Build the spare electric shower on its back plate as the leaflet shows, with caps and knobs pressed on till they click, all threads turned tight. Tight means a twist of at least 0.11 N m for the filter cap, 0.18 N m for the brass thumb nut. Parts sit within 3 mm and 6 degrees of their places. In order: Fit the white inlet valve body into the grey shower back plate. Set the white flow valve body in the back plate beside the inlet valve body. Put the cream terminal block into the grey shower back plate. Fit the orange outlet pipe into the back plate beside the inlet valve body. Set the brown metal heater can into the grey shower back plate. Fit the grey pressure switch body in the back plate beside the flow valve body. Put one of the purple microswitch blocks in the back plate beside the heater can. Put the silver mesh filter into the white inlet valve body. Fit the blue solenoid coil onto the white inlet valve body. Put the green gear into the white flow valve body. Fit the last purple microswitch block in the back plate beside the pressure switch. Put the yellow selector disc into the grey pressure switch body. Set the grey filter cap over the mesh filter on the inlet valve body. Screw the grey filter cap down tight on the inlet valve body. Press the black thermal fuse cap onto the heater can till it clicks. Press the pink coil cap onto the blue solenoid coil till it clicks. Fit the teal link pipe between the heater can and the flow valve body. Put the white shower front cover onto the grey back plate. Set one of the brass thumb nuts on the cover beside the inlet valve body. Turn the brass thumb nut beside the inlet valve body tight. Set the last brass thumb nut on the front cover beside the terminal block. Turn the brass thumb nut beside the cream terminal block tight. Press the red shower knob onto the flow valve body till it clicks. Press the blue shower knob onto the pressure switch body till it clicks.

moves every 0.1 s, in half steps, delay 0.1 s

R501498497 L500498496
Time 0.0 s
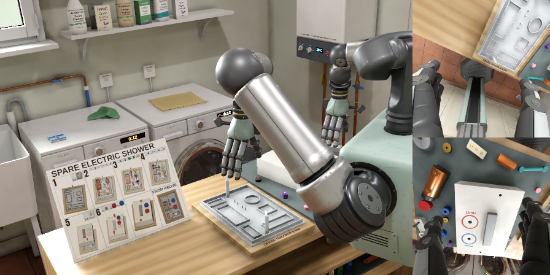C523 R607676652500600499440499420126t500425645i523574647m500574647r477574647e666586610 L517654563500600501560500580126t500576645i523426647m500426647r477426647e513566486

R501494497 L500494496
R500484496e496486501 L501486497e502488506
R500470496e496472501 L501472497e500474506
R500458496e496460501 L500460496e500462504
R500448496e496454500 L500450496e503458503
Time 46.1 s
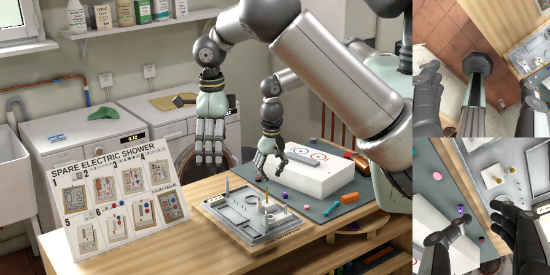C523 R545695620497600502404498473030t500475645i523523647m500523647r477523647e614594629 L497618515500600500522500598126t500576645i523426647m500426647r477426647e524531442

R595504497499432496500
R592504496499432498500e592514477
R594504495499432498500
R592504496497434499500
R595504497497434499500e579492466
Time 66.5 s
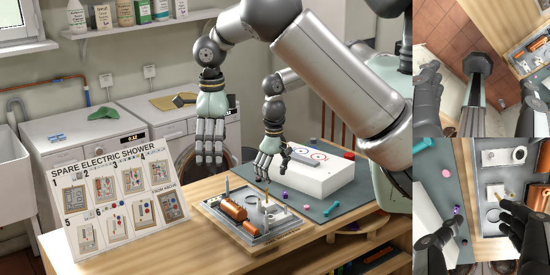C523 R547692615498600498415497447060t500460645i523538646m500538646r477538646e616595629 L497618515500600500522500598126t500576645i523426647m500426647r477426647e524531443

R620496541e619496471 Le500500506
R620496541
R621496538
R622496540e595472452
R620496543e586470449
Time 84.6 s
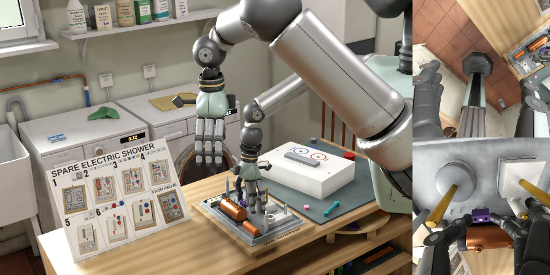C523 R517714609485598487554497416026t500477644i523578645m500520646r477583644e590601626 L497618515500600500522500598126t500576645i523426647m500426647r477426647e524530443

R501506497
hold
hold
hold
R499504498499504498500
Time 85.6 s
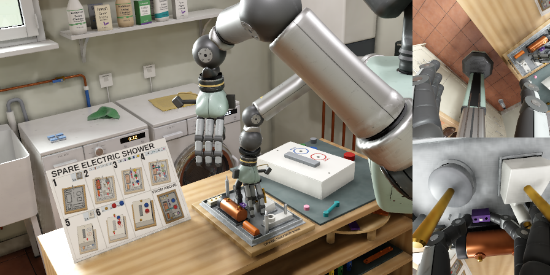C523 R517717609486598487552496414027t500476644i523578645m500521647r477583644e589603626 L497618515500600500522500598126t500576645i523426647m500426647r477426647e524530443

Rt500499500
Rt500496500i500505497m500504500r500504497
Rt500496500i500506497m500506500
Ri500507497m500506500r500503498
Rt500499500i500504498m500505500r500500501
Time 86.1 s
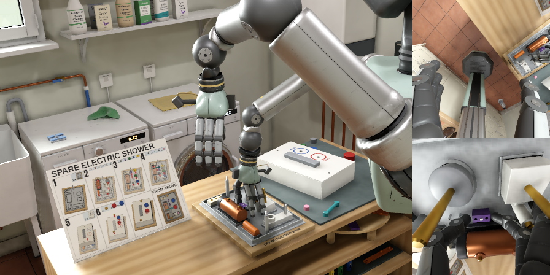C523 R517717609486598487552496414035t500473645i523582643m500526647r477586642e588603626 L497618515500600500522500598126t500576645i523426647m500426647r477426647e524530443

R503494497i500503499
R501474497m500500499r500499501
R502448499i500499500m500498500r500501499e510476505
R511422500500502500500i500502499r500506496
R525406504500504500500t500501500i500516488m500499500r500517487
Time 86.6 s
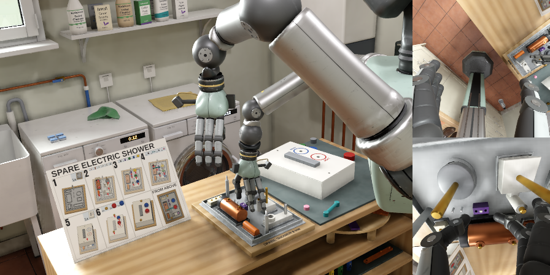C523 R517710609486598487552496414038t500472644i523585641m500528646r477585642e590600626 L497618515500600500522500598126t500576645i523426647m500426647r477426647e524530443

R555410510499506498500t500504500i500517488m500496500
R585428515500510496500m500495500
R608460520500514494500r500507494
R619486522500514494500t500502500i500501499m500496499
R622504523500514494500t500500501i500501499m500499500
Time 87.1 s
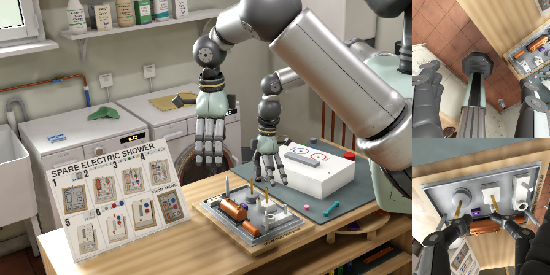C523 R534692613487598488545495411030t500476644i523602630m500523647r477600632e612595629 L497618515500600500522500598126t500576645i523426647m500426647r477426647e524530443

R622508525500514494500t500501500i500499500m500497499
R622510525500516494500t500504499i500496503m500492498r500499501e603506472
R621510521500516496500t500501500i500501500m500500501r500501499e601506467
R621510521500514496500m500502501e598504459
R622510525500514494500t500498501e588500456
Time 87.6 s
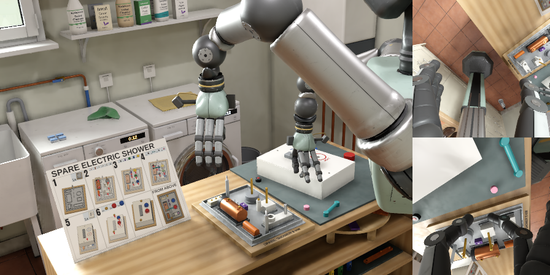C523 R570695621490599490530493405023t500478644i523601630m500519646r477601631e642596622 L497618515500600500522500598126t500576645i523426647m500426647r477426647e524531443

R622510525500516494500r500502498e583498452
R622510523502516495500t500499500e577490450
R620512524502516495500e570488446
R622512525500516496500r500503497e564490448
R620510526500514496500e554488450
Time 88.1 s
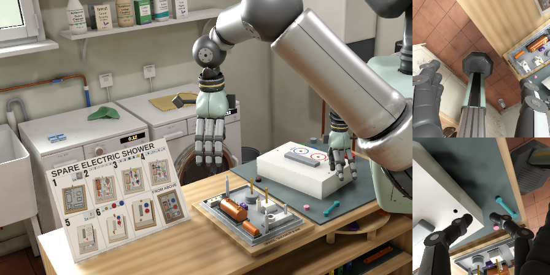C523 R603698629494599492515493401027t500476645i523602629m500522647r477601631e666594608 L497618515500600500522500598126t500576645i523426647m500426647r477426647e524530443

R620510526502514495500e548486452
R620510524502516495500e541486455
R620512526502516495500e534488460
R619514526502514495500e526492467
R611518523502514495500e520500473
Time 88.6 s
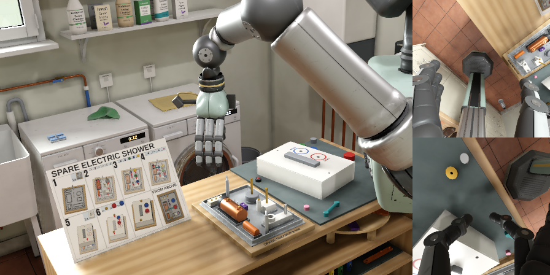C523 R633701636497600494502494400027t500476645i523602629m500522647r477601631e679590595 L497618515500600500522500597126t500576645i523426647m500426647r477426647e524530443

R598524521503512497500
R576528515501510497500
R548532508501506497500
R520532503
R506520500
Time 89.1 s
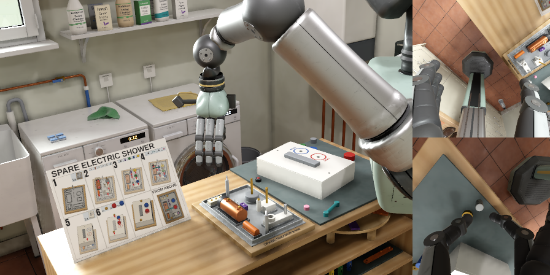C523 R656708641499600495492495400027t500476645i523602629m500522647r477601631e682592591 L497618515500600500522500598126t500576645i523426647m500426647r477426647e524531443

hold
hold
hold
R501516497500502500500
R501534497
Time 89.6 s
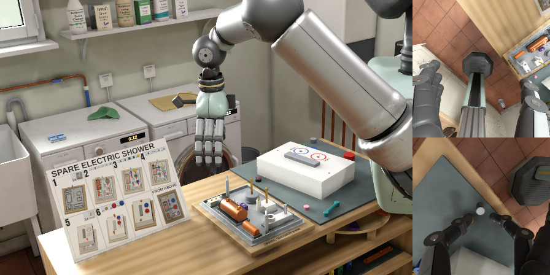C523 R657711642499600495492495400027t500476645i523602629m500522647r477601631e681593591 L497618515500600500522500598126t500576645i523426647m500426647r477426647e524531443

R502534499500502500500e494530507
R502522499t500501500m500498500r500502498e496520501
Rt500505500m500495500
R500500496t500508500m500492500
Rt500510500m500495500
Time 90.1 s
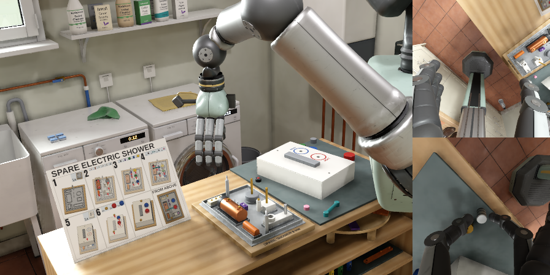C523 R657718642499600495491495401023t500478645i523602629m500519647r477600631e680598593 L497618515500600500522500597126t500576645i523426647m500426647r477426647e524530443

Rt500505500m500495500
Rt500501500m500499500
Rt500506497i500498502m500486494r500501499
Rt500514494i500494505m500475488r500498502
R501496497t500520490m500469483r500495504
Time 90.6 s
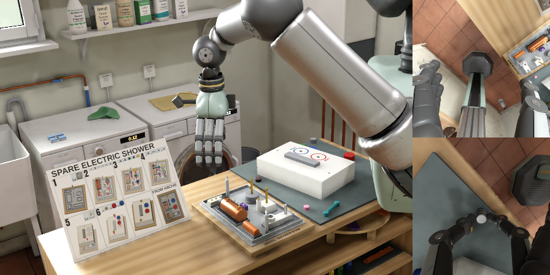C523 R657718642499600495491495401014t500483645i523602629m500515647r477600632e680598593 L497618515500600500522500598126t500576645i523426647m500426647r477426647e524530443

R499476496i500494505m500471484r500493505
R489456493t500520490i500494505m500471484r500493505
R458448486500498500500i500493505r500493505
R428450478500496500500t500519491i500493505r500493504e499484503 Le501502504
R406462471500494500500i500493504r500493504e492496512
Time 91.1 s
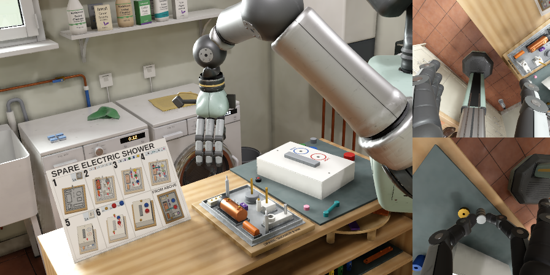C523 R652711641499600495491495401011t500484644i523593637m500514646r477591638e681593592 L497618515500600500522500598126t500576645i523426647m500426647r477426647e524530443

R392472463500494500500i500493504e483502523
R387480461500494500500r500495503e473506536
R389484460500492500500i500494503r500495503e468512540
R390486456501492502500
R391484453499494503500i500495502r500498501
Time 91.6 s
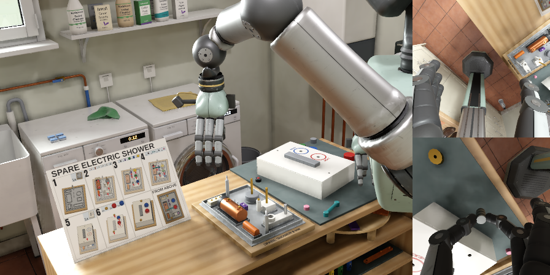C523 R621703630500600496498496400011t500484644i523583643m500514646r477582644e676594598 L497618515500600500522500598126t500576645i523426647m500426647r477426647e524530443

R392484451498494501500i500496502e442514556
R391484449500494500500e432512559
R395484447500494500500e422512559
R396484443498492501500e413504560
R395484441498492501500e400502558
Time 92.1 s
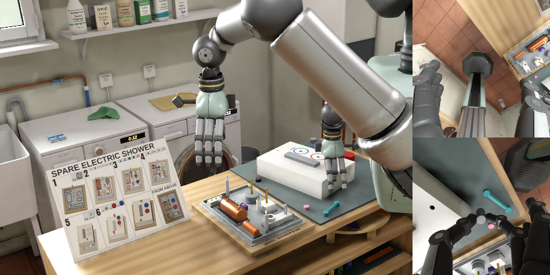C523 R591700617500600495504495400011t500484644i523578645m500514646r477580644e660597613 L497618515500600500522500598126t500576645i523426647m500426647r477426647e524530443

R398486438500494500500e388500554
R398484438500494500500e380494549
R402486436500494500500
R400484433500494500500
R401484428499492503500
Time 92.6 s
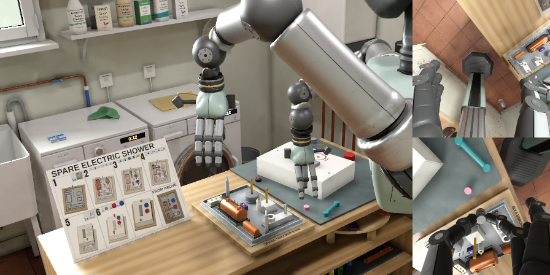C523 R563696600501600495510495401011t500484644i523578645m500514646r477581644e629596627 L497618515500600500522500598126t500576645i523426647m500426647r477426647e524530443

R406492430499492503500
R410502431500494500500e364490495
R432518442500496500500e384492487
R447532456e413504483
R474538476500498500500
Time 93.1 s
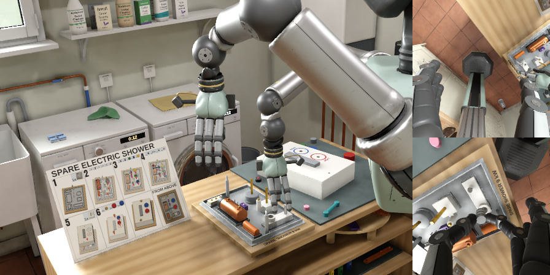C523 R540698583501600495516495401011t500484644i523578645m500514646r477581644e593594627 L497619515500600500522500597126t500576645i523426647m500426647r477426647e524530443

R494534489
R501520497
hold
hold
hold
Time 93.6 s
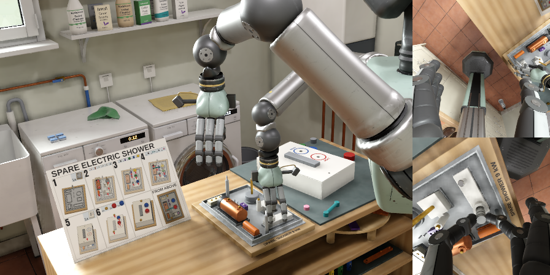C523 R537704581502600495516494401011t500484644i523578645m500514646r477581644e586596625 L497618515500600500522500597126t500576645i523426647m500426647r477426647e525530443

R501502497
R502508499498498501500
R504510499
R504508499
R501506497
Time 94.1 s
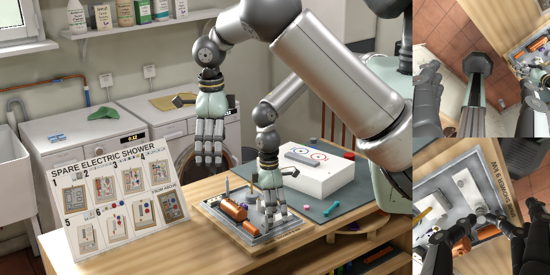C523 R537706581501600494517494402011t500484644i523578645m500514646r477581644e586597625 L497618515500600500522500598126t500576645i523426647m500426647r477426647e524530443

R501506497
hold
hold
hold
R501506497
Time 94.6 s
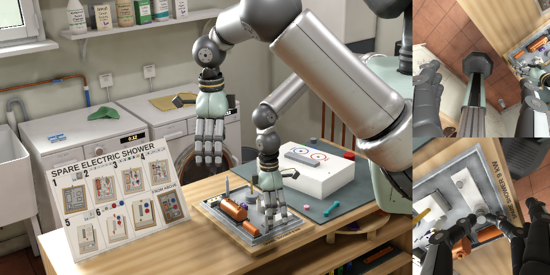C523 R537708581501600494517494402011t500484644i523578645m500514646r477581644e586598625 L497618515500600500522500598126t500576645i523426647m500426647r477426647e524530443

R501512497502500499500t500515494m500477490r500499500
R502510499t500505498m500492497r500499500
R499502498t500499500m500500501r500501500
Rm500501500r500501500
Rt500499500
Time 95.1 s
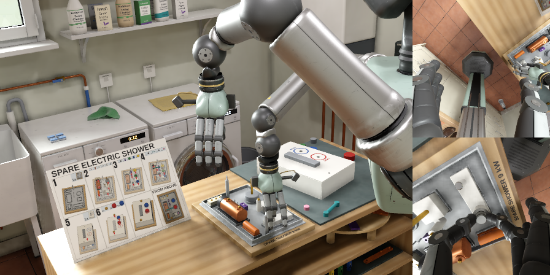C523 R537710581502600494517494402014t500483644i523578645m500515647r477581644e585599625 L497618515500600500522500598126t500576645i523426647m500426647r477426647e524530443

Rt500499500m500500499
Rt500497500m500502499
Rt500495500m500504499
hold
Rt500497500i500509495m500503500r500508495
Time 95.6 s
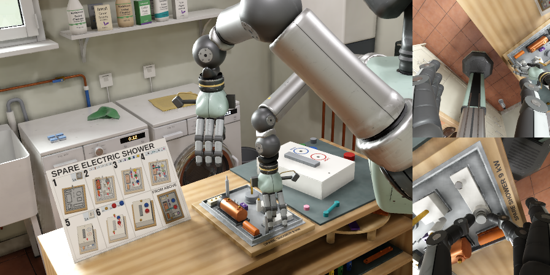C523 R537710581502600494517494402021t500480644i523578645m500518646r477581644e584599625 L497618515500600500522500598126t500576645i523426647m500426647r477426647e524530443

R503494497i500514492m500502501r500515491
R503472497i500514492r500516489
R505450502i500513491m500501501r500511492
R521438527500494500500t500499500i500511492r500508494
R541434553500486500500t500497500i500509493m500502500r500509493
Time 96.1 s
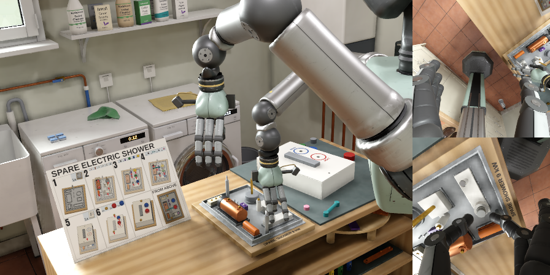C523 R538703582502600494518494402026t500478644i523594636m500521647r477594636e587597626 L497618515500600500522500598126t500576645i523426647m500426647r477426647e524530443

R560452580500480500500t500494500i500506495m500506500
R571478593500478500500t500492500m500508500r500504496
R576492600500476500500m500506500
R576496602503476501500i500501499
R574498601503476501500
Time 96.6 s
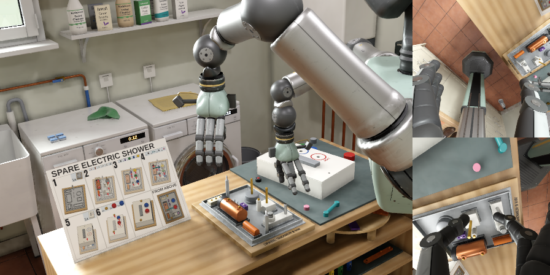C523 R553694603502600494534494406039t500471645i523602630m500528647r477602630e616595629 L498618515500600500522500597126t500576645i523426647m500426647r477426647e524530443

R573498599502474499500
R574498601502474499500e570508481
R575500598503476501500
R576500602503476501500
R576498602502474499500e532486488
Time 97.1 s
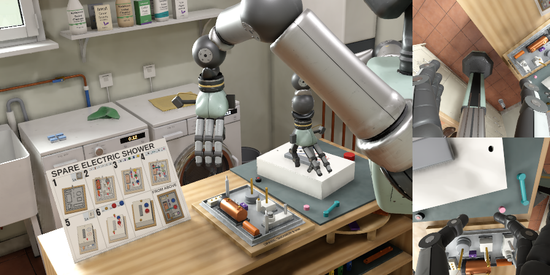C523 R575694634502600496557496418042t500469645i523602629m500529647r477602629e639597624 L497618515500600500522500598126t500576645i523426647m500426647r477426647e524531443

R574496603502474499500e519480493
R574498603503474501500e512486498
R576498602503476501500e506494498
R576498600502476499500e491498503
R576498600502474499500
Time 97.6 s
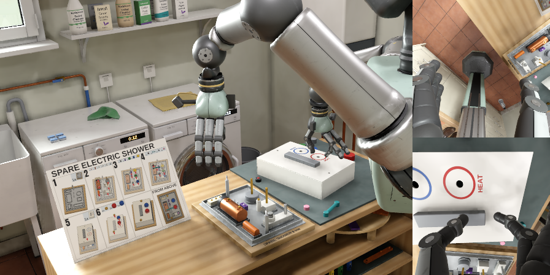C523 R593694660502600497573496431042t500469645i523602629m500529647r477602629e645594621 L497618515500600500522500598126t500576645i523426647m500426647r477426647e524530443

R574502601502474499500
R570516598502476499500
R564536587502478499500
R548552565503484501500
R529560543503490501500
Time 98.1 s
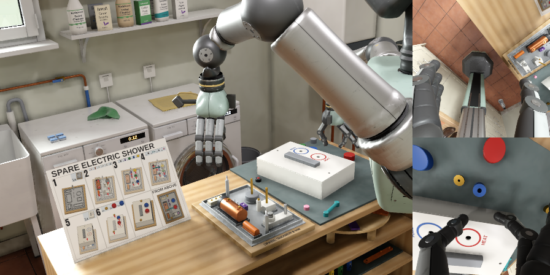C523 R613701689502600497587497451042t500469645i523602629m500529647r477602629e633594626 L497618515500600500522500598126t500576645i523426647m500426647r477426647e524530442

R513554519
R505540502502498499500
R502520495
hold
R500498496
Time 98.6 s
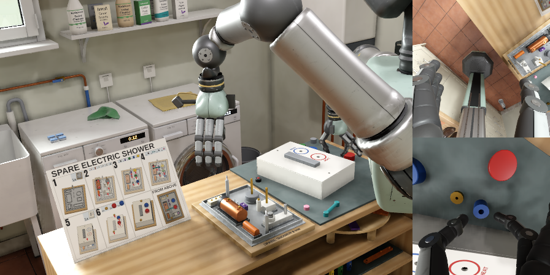C523 R616712693502600497589497454042t500469645i523602629m500529647r477602629e622600628 L497618515500600500522500598126t500576645i523426647m500426647r477426647e524530442

hold
R501502497
R499518498502500499500
R499534496
R500532496
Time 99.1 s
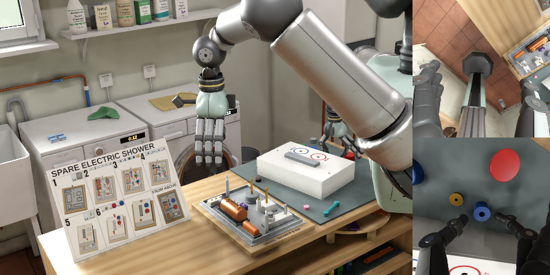C523 R615715693502600498589497454042t500469645i523602629m500529647r477602629e621601628 L497618515500600500522500598126t500576645i523426647m500426647r477426647e524530442

R502520495t500501500m500498500
R503508497t500505500m500495500
Rt500508500m500491500
R500496496t500510500m500495500
Rt500504500m500495500
